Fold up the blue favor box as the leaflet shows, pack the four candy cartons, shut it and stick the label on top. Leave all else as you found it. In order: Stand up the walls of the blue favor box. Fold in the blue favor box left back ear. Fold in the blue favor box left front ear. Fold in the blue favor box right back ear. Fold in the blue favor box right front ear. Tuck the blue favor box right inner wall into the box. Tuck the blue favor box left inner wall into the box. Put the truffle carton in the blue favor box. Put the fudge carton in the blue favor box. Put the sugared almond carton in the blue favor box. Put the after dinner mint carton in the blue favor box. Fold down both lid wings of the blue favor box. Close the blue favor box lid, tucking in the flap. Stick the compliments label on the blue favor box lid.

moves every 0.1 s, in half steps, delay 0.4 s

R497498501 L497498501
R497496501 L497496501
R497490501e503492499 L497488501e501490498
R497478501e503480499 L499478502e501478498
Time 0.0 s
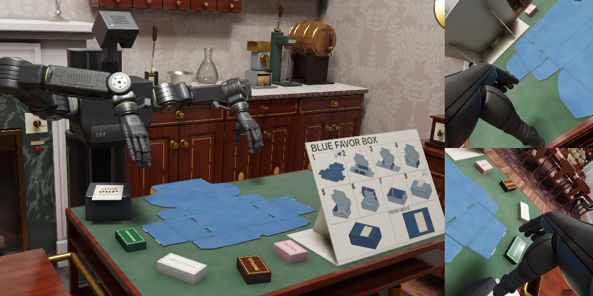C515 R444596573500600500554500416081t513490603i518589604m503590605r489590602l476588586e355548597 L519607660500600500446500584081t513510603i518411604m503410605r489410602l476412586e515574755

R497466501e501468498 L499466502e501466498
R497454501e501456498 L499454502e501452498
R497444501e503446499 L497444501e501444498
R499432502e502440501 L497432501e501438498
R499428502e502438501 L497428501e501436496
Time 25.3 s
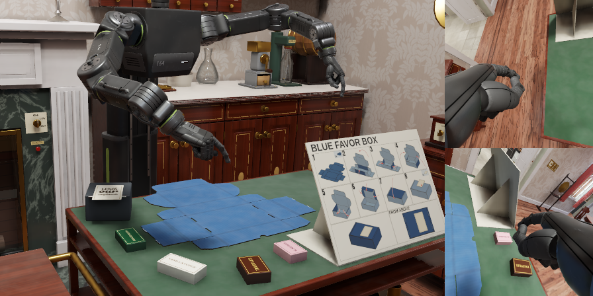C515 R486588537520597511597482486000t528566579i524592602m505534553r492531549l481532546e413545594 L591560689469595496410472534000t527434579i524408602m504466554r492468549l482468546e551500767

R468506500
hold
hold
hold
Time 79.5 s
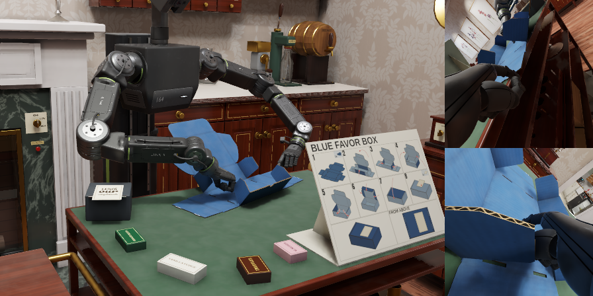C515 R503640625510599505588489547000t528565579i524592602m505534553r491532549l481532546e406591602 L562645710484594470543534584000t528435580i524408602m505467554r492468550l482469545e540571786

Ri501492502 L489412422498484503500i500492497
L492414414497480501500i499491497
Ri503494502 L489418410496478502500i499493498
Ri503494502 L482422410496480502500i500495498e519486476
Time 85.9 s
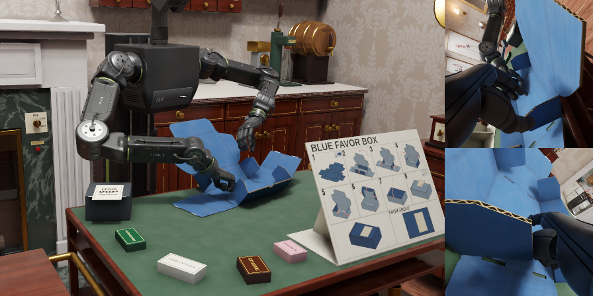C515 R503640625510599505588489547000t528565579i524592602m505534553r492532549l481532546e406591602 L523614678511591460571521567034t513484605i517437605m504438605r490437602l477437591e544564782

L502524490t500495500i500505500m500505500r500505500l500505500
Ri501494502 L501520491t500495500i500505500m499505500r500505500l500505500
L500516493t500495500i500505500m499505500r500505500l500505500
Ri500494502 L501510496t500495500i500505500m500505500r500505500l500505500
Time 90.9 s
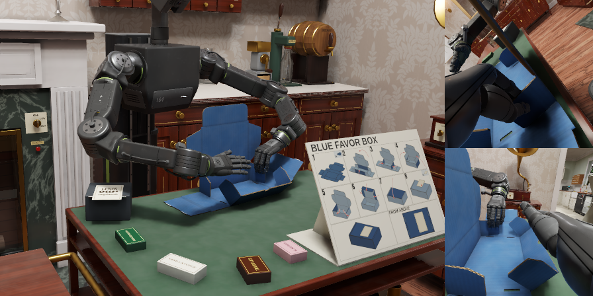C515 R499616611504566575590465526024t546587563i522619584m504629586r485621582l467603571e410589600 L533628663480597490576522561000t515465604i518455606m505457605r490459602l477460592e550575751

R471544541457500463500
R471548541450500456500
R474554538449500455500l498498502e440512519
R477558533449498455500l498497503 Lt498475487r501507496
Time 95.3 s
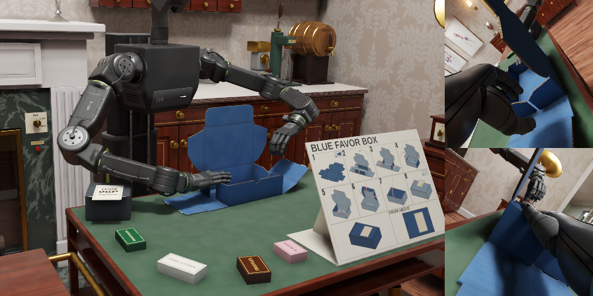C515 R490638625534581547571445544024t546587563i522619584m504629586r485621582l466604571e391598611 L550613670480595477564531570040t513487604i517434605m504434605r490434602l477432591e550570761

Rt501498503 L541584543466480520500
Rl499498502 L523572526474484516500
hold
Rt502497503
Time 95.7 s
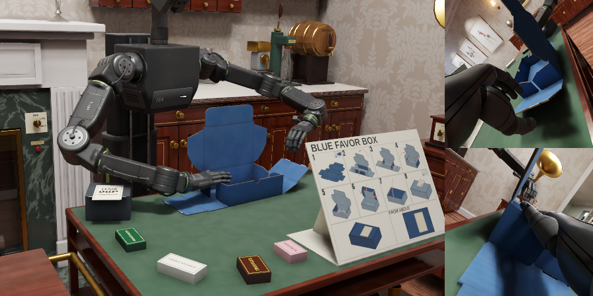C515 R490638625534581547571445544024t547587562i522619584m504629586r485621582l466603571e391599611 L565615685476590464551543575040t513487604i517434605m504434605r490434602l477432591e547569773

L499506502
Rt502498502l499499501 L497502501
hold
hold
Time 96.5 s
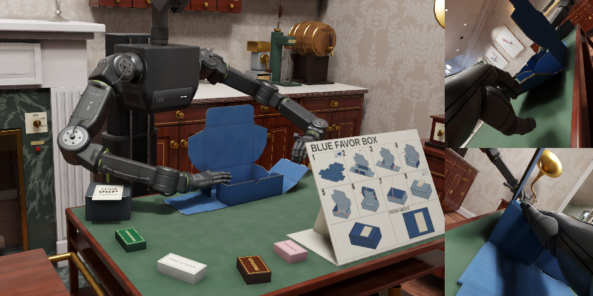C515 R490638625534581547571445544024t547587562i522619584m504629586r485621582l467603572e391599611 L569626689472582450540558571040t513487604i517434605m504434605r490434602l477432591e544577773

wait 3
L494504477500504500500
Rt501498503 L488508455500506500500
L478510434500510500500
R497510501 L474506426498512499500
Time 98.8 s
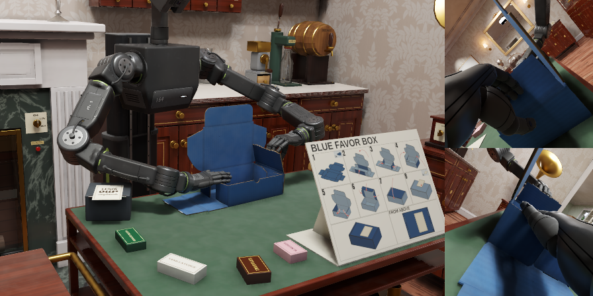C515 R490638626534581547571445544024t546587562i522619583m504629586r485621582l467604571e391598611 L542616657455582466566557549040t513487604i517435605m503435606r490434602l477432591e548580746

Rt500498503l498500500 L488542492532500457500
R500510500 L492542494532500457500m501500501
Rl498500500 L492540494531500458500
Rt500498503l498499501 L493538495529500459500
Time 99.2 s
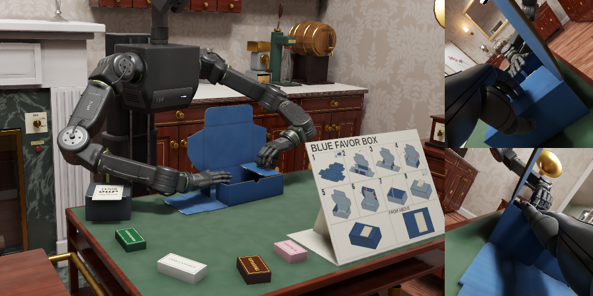C515 R490638626534581547571445544024t548587562i522619583m504629586r485621582l467602573e391598611 L536623653470593478575537555040t513487604i517434605m503434605r490434602l477432591e549578743

Rt499499503 L495528497521500470500
Rt501498502 Lm500502500
Rt501498502l499497503 Li501502501
L500502500
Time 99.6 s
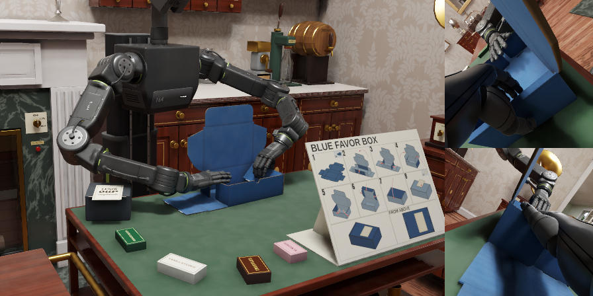C515 R490638625534581547571445544024t546587563i522619583m504629586r485621582l466604570e391598611 L536630652492600495580509559041t513487604i517433605m504433606r490434602l477432591e551573738

Rt500499502
Rt501499502i500501498l498499501 Lm499501500
Lt500497500i500502500r500503500l500504500
Rt503498501l498499500 Lt500495501i499501500r500505500l500506500
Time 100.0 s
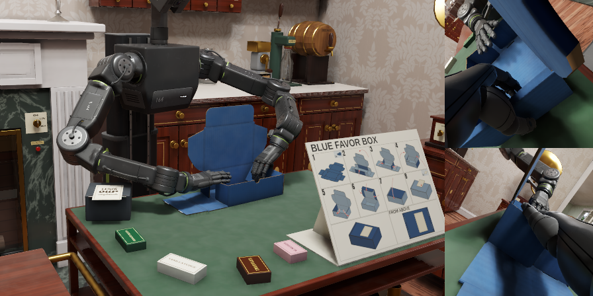C515 R490638625534582547571445544024t545587563i522620583m504629586r485621582l466603572e391598611 L535632652502600502580497559041t513487604i518434605m504434606r490434602l477432591e551571734

Rl499499501 Lt500495500l500506500
Lt500499500r500505500l500506500
Rl499499501 Lt501490498i500508499m500504499r500501500l500503500
Rt501498502 Lt502478494i500515497m501507498r500503500
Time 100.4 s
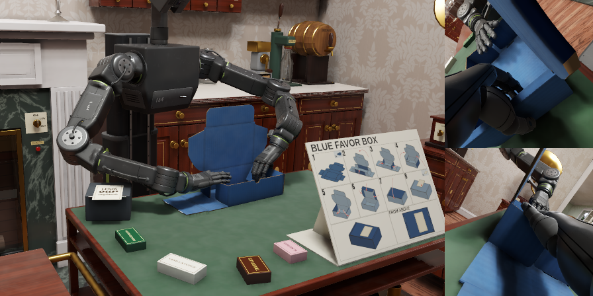C515 R490638625534581547571445544023t545588563i522619584m504629586r485621582l466603571e391598611 L535632652502600502580497559039t513486604i518435606m503434606r490435602l477434591e551571734

Rt502498502 Lt503470489i500518495m501509497r500504499
Lm500506498r500504499
Rt503497502l499498502 L497498501t503474490i499512497m500507499r500504499l500504500
L499496502499500502500t502483494i499510498l500505500
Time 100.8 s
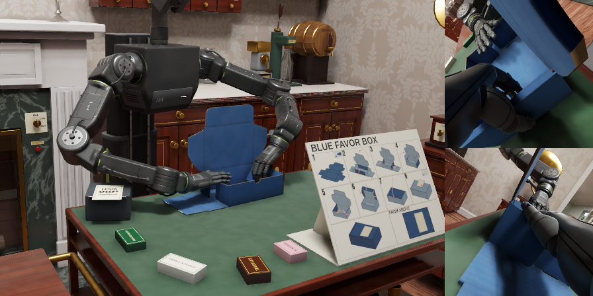C515 R490638625534581547571445544024t546587562i522619584m504629586r485621582l467603571e391598611 L536632652502600502581497559033t513483604i518437606m503436605r490438602l477440591e551571734

Rt500498502l499498502 L501496503497500505500i499511497m500505500l500505500
Rl499499501 L503496502494500508500t502485494i500514495m500505499r500502500l500505500
Rt499499503 L503496502492500509500t502484493i500515494m500506499l500504500
Rt498499503 L505496503492500509500l500503500
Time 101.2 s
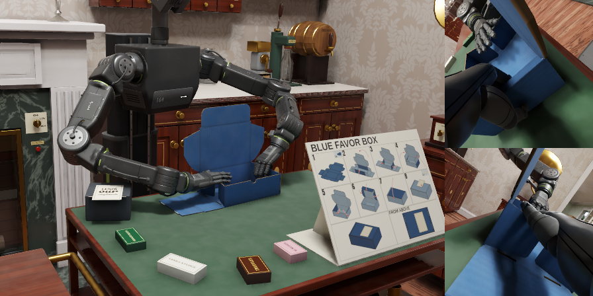C515 R490638625534581547571445544024t547587562i522619584m504629586r485621582l466603572e391598611 L536632652502600502580497559006t513466600i517449603m504446603r490443601l476442591e551571735

Rt497500504 L505498506492500509500t502483492i499516494m500507498r500502500l501502500
Rt497500503 L507498507493500510500
Rt496500503 L508498506492500512500i499517494m500508497
Rt499498502 L508498506492500512500
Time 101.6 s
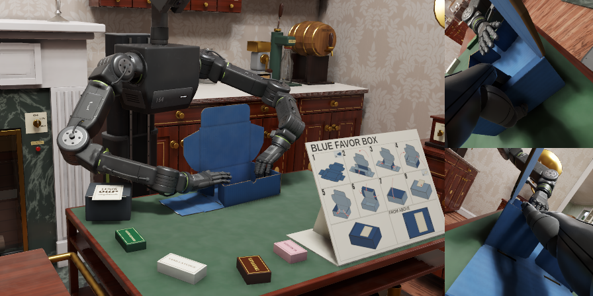C515 R490638625533581547571445544024t546587562i522619584m504629586r485621582l466602572e391598611 L536632653498600499580502559004t513465601i518449604m503448604r490445601l476447592e551572736

Rt500498502 L508498506492498512500
L507498507493498510500t502482492i501518492m501508496r500502500l501503499
Rl499499502 L509498508492498509500
L510498507492500509500
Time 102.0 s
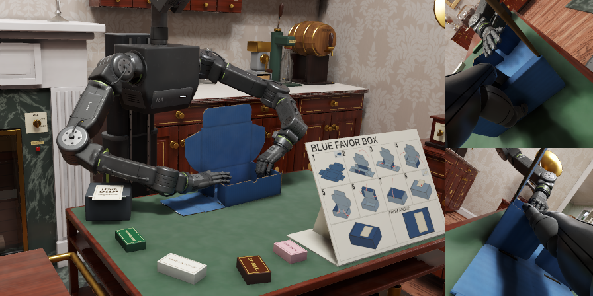C515 R490638625534581547571445544023t542588563i522619584m504629586r485621582l466602572e391598611 L537632653493600495580509559004t513465601i516449605m503448604r490446601l476447592e551574738

Rt501499502 L508498506493500507500
Rt502499501l499499501 L508498506
Rt501499501l499498502 Lt503483492i502518493m500509496r500503499l501503499
L507498505499498502500
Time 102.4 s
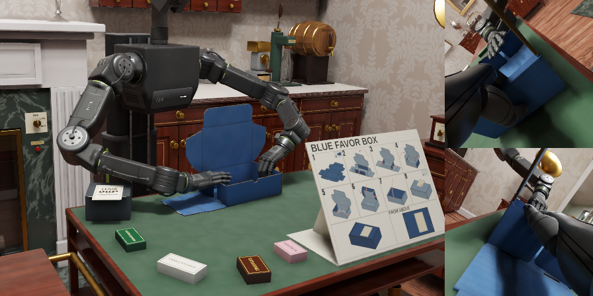C515 R490638625534581547571445544023t541588563i522619584m504629586r485621582l467604571e391598611 L538632654488599491580515559004t512465602i515449605m503448604r489447602l476446592e550576739

L507498505
Rt503498501 L508500506i498516493l500502500
Rt502499501l498498502
Rt503499501 L505500506
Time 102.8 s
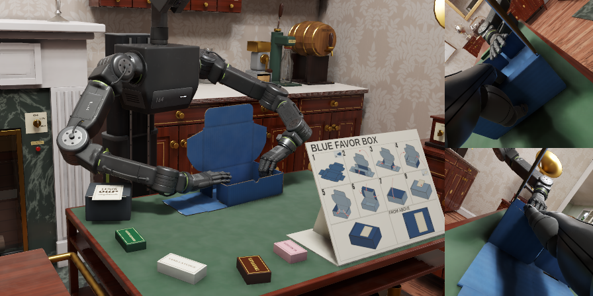C515 R490638625534581547571445544023t540589563i522619583m504629586r485621582l467604571e391598611 L538632654485598489579519558004t513465602i517449605m503449604r489447601l476446592e550577740

Lt501483493i500517493m501509495l500503499
Rt502499502
hold
Ri500502497
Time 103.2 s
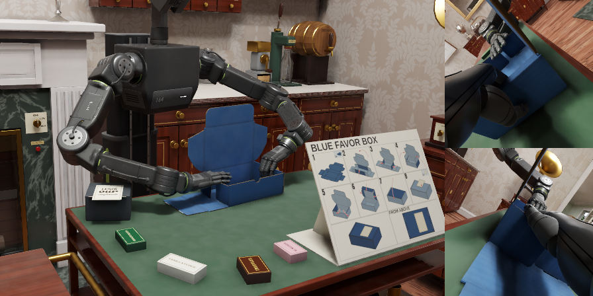C515 R490638625534581547571445544023t540589562i522619583m504629586r485621582l467603572e391598611 L539632654485598489579519558004t513465602i517450605m503449604r489448601l476446592e550577740

Rt502498501l498499501
Rt501498502 Lt501486494i498512495
Ri500502498 L502504501508500503500t500490496i499510496m501508496r500502500
Rt501499502 L503508499517500504500t500493497i499508497m501507496r500501500
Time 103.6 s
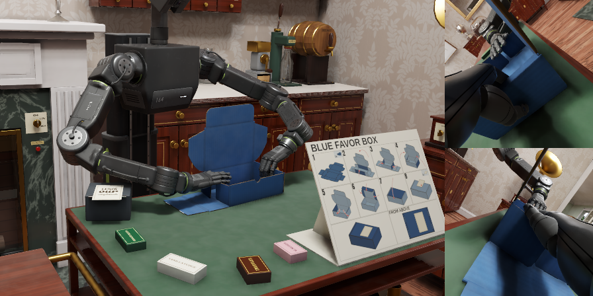C515 R490638625534581547571445544023t541589562i522619583m504629586r485621582l467603572e391598611 L539632655485598489579519558004t513466602i519450605m503449604r489448601l476447591e550577741

Rt501499502 L504514498527500507500t500494498l500502500
Rt500499502i501502498 L503516495533500508500t500495499i499509497m500506497l499501500
L505520496534500511500t500495499i499508497m500505498e493494437
Rt501499501l499499501 L505526496531500512500m500504498
Ri500501499 L504530498523500509500t500495498i500506498m500503499l500501500
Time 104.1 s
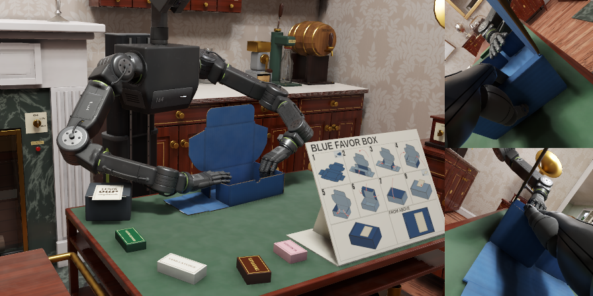C515 R490638625534581547571445544023t540589562i522620582m504629586r485621582l466603571e391598611 L539632655484598492579518559004t513466602i518449605m504449604r489448602l476447591e550577739

L504532501
L503532502i500505498
Rt502498502 L502536504t501492497m500501501l501501500
L502536504505500503500
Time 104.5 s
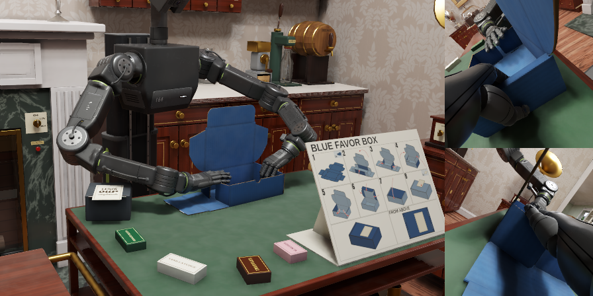C515 R490638625534581547571445544023t540589562i523621581m504629586r485621582l466603571e391598611 L539634654478597508578512561005t513468603i518450605m504450603r489448602l476448591e549576730

Rl500498502
Lt500493498
hold
Rl500499501
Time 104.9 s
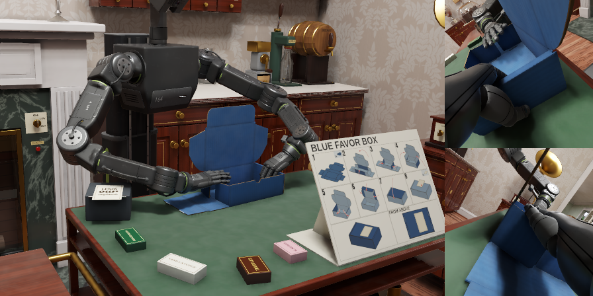C515 R489638626534581547571445544024t540589562i523622580m504629586r485621582l466603571e391599611 L539636654478597512579511561005t514468603i518450605m504450603r489448601l476448591e548576727

Rl501500500
R506508502 L501528506511498505500t500490496i499507498m500502499
R519504511t502499502 L500528507509498501500t501481491i499512496m500504498r501502500
R531498522 L500526507505498496500t502476488i499514495m500506498l501501500
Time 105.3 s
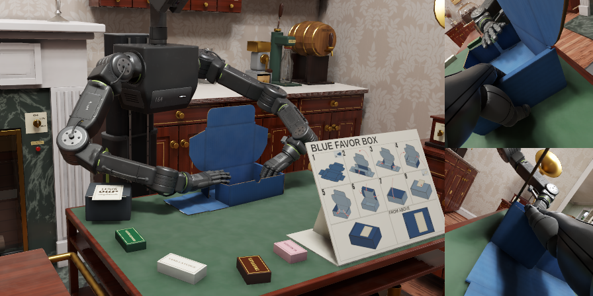C515 R489638625534581547571445544024t540589562i523622580m504629586r485621582l466602572e392599611 L539636654479597510579511560006t514468603i518450605m504450604r489448601l476449591e548577727

R533480523t501499502 L500524507501500491500t502476488i499515494m500506498r500502499
R518460513496500502500t502498501 L497520508501500488500r500503499
R480450484491504503500 L497518508497500486500
R441452452487508505500t504500499l500501499 L496516509496500485500
R410460430484510506500t504500499e413420474 L496514509495500482500
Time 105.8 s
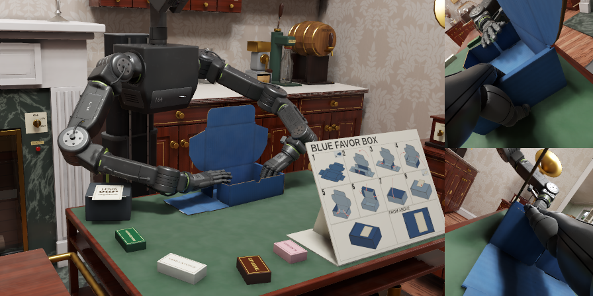C515 R491638627533581548571445544024t541589563i523622580m504629586r485621582l467603572e393599611 L540637654481598509579510560004t515467603i518451605m504450604r490449602l476449592e548576728

R397466421481510506500 L494512508494500481500
R392468418480510508500t502500499 L494512508492500480500
R392470418480512508500 L494510508491502482500
R390470416482512509500t501500500 L497510508
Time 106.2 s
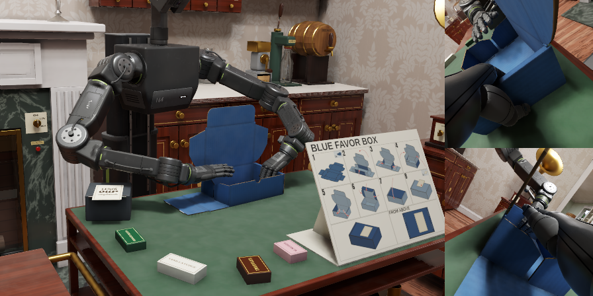C515 R490632625533584544573448545025t543587564i523622580m504629586r485621582l467602572e389595608 L540637654488599507580506560004t515466602i519451605m504450604r490449602l476449592e549575731

R390470416482512509500
R388470415480510508500t501500500
R392470420480510508500t499500500e480310476
R403472426482508509500e499324480 Le498506499
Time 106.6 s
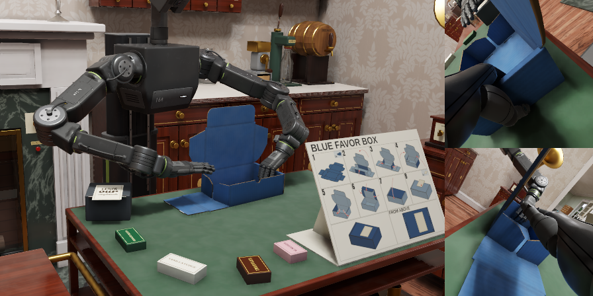C515 R473627612532589533577455545025t546588562i523622580m504629586r485621582l467603571e375580606 L539637654498600502580500560004t514467603i519451605m504450604r490449602l477449592e550574735

R416476435484508509500e502368494
R441482452488508506500e494430505 Le501498498
hold
hold
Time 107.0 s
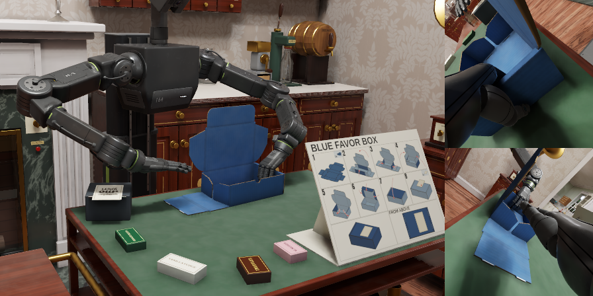C515 R456622599531593522582463544026t547587562i523622580m504629586r485621582l467603571e365558604 L539637654501600501580499559004t514467603i519451605m504450604r490449602l477449592e550574736

hold
hold
hold
hold
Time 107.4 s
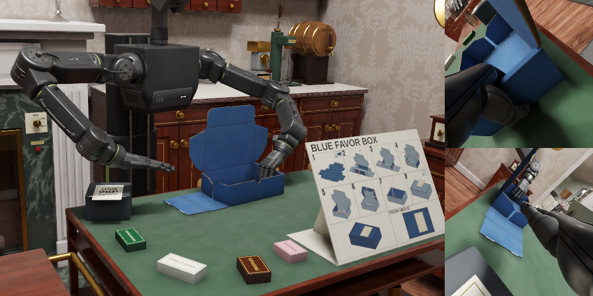C515 R445619590528595514585468542026t546587562i523622580m504629586r485621582l467603571e365541603 L539637654501600501580499559004t514467603i519451605m504450605r490449602l477449592e551573736

Lt503477488m500507497l499501500
R502498504
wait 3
R498506499 L500510507496500502500
R495512497 L502510508493500507500
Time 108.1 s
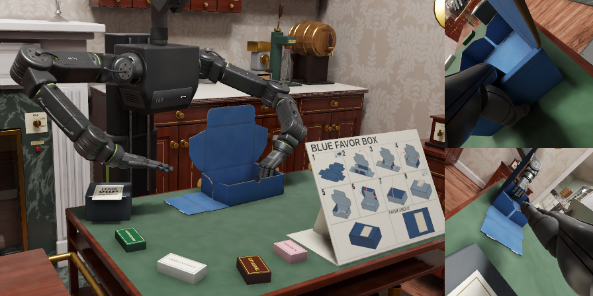C515 R445619589528595514585469542026t546587562i523622580m504629586r485621582l467603571e365541604 L539637654501600501580499559004t514467603i519451605m503450604r490449602l476450592e551573736

R491524492499498502500 L503510509487500515500
R490532490498498503500 L505510511481500524500
R495536494495498507500 L505512511476500532500t504477488m500507496l500502500
R497538498494500508500 L506512512472500537500
R501532503494500508500 L508512510473500535500
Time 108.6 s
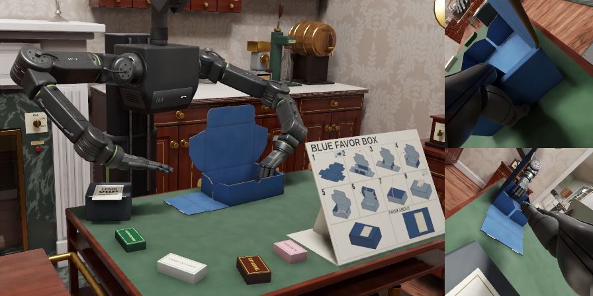C515 R444621589528595514585469542026t546587562i523622580m504629586r485621582l467603571e365542604 L539637654498600499580502559004t514466602i519451605m503450604r490449602l476449592e551573736

R505528506494500508500 L506512509477498530500l501503499
R530528523494500508500 L503512507484498520500
R557534544496500509500 L499510504493498510500
R583542567495500511500 L498510503501500498500
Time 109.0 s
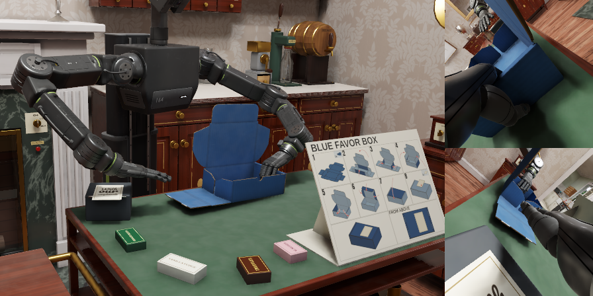C515 R443626588524596513586473544026t546587562i523622580m504629586r485621582l467603571e365546603 L540637655482597487579522557003t515466602i519450605m503450604r490449602l476449592e549578740

R595544573494500513500 L496508499511500488500
R592542571492502512500 L494508498518500478500
R579534558492502509500 L493508500521498473500e514468490
R553522539m500501499 L491508499521498470500
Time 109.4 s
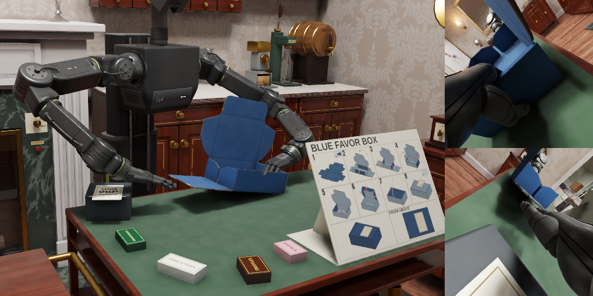C515 R448632592519598511587478545026t546587562i523622580m504629586r485621582l467603571e365553603 L540637655472594479575535555003t515466602i519450605m503450604r490449602l476449592e547583741

R528512522496500502500 L493508500518498474500
Rm500500499 L493508500513500482500
hold
Rm500499500 L497510501503500495500
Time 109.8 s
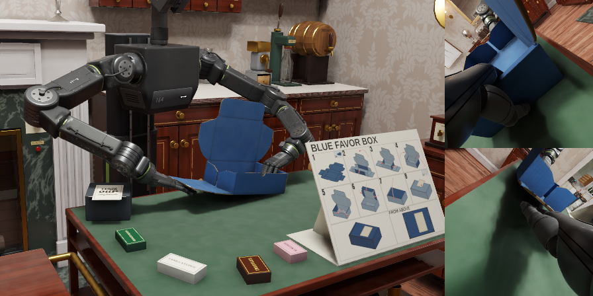C515 R461638602513599507588485545026t546587562i523622580m504629586r485621582l467603571e370569603 L540637655482597487579522558003t515466602i519450605m503450604r490450602l476450592e548580740

hold
Rm500499501
Rm500499501 L498510503
Lt502476488r500501500l499500500
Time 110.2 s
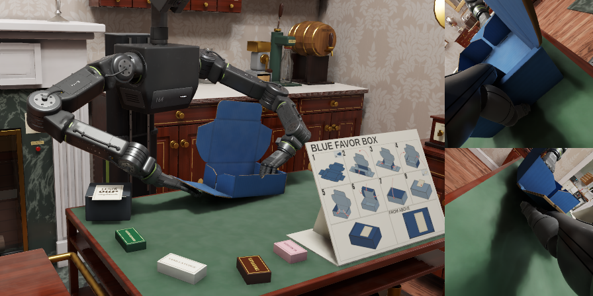C515 R464640603513599506588486545026t546587562i523622580m504629585r485621582l467603571e372572603 L540637655491599493580511559004t515467603i519451605m503450604r490450601l476451591e550576739

Rm500501500
hold
Rm500501499
R498500499
hold
Lr500502499l501501500
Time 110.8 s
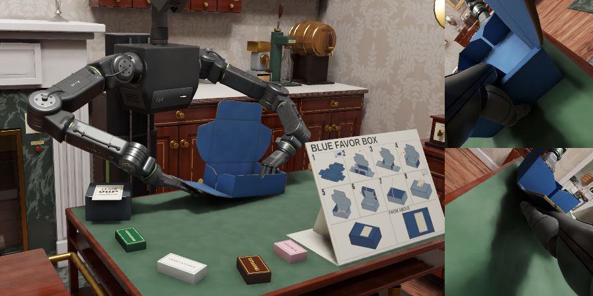C515 R464640603513599506588486545026t546587562i523622580m504628586r485621582l467603571e372572603 L540637655492599494580511559004t515467603i519451605m503450604r490450602l476451592e550576738

hold
R501498503
hold
hold
Re496518509
